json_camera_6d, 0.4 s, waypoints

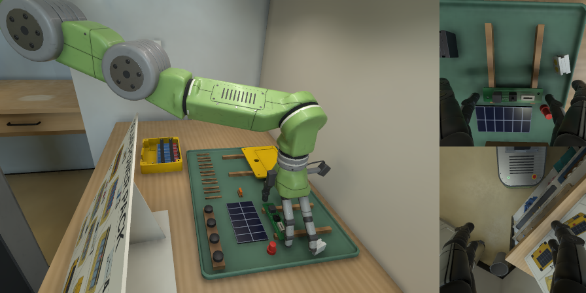R -394 184 196, -5 87 49, 63 -35 69, 126, tips 18 -74 147, 18 74 147, -18 74 147, -18 -74 147. L 149 164 558, 2 87 50, 18 49 -85, 126, tips 19 98 131, 18 -104 128, -18 -69 146, -18 69 147. Base. Camera 1237, 5 -87 -49
{"right": {"position": [-0.394, 0.184, 0.196], "rotation": [-0.777, -0.340, 0.530, 0.627, -0.354, 0.694], "gripper": 0.126, "thumb": [0.018, -0.074, 0.147], "index": [0.018, 0.074, 0.147], "middle": [-0.018, 0.074, 0.147], "ring": [-0.018, -0.074, 0.147]}, "left": {"position": [0.149, 0.164, 0.558], "rotation": [0.983, -0.106, 0.152, 0.184, 0.489, -0.853], "gripper": 0.126, "thumb": [0.019, 0.098, 0.131], "index": [0.018, -0.104, 0.128], "middle": [-0.018, -0.069, 0.146], "ring": [-0.018, 0.069, 0.147]}, "base": [0.000, 0.000, 0.000]}

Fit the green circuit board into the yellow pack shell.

{"right": {"position": [-0.394, 0.185, 0.196], "rotation": [-0.777, -0.339, 0.530, 0.627, -0.354, 0.693], "gripper": 0.126, "thumb": [0.018, -0.074, 0.147], "index": [0.018, 0.074, 0.147], "middle": [-0.018, 0.074, 0.147], "ring": [-0.018, -0.074, 0.147]}, "left": {"position": [0.149, 0.168, 0.560], "rotation": [0.982, -0.111, 0.151, 0.186, 0.486, -0.854], "gripper": 0.125, "thumb": [0.019, 0.098, 0.131], "index": [0.018, -0.104, 0.128], "middle": [-0.018, -0.063, 0.147], "ring": [-0.018, 0.065, 0.147]}, "base": [0.000, 0.000, 0.000]}
